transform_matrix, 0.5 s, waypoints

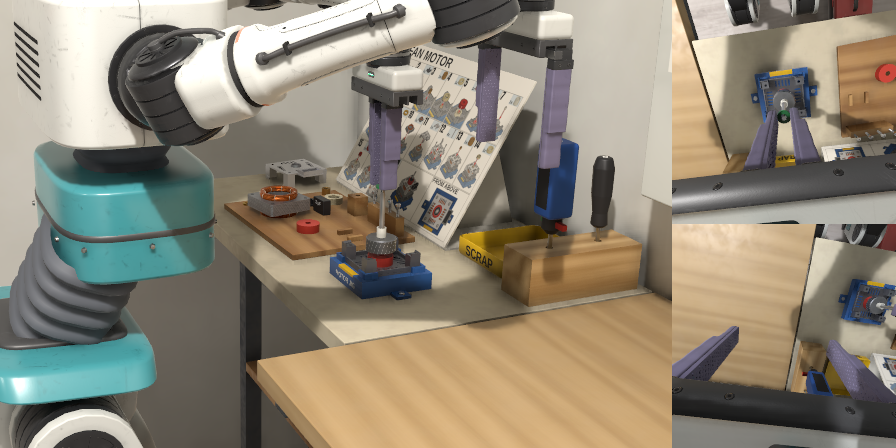R 480 -225 257, 0 0 -100, 0 100 0, 128. L 419 9 157, 0 -1 -100, -1 100 -1, 18. Base. Camera -267 -1302 575, 40 86 -31, 91 -42 2
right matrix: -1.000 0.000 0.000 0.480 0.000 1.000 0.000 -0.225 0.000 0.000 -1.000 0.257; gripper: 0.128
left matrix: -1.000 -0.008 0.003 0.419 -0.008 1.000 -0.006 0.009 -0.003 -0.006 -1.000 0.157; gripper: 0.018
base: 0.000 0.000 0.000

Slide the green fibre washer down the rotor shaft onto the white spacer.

left matrix: -1.000 -0.019 0.001 0.419 -0.019 1.000 0.001 0.009 -0.001 0.001 -1.000 0.100; gripper: 0.000
base: 0.000 0.000 -0.001
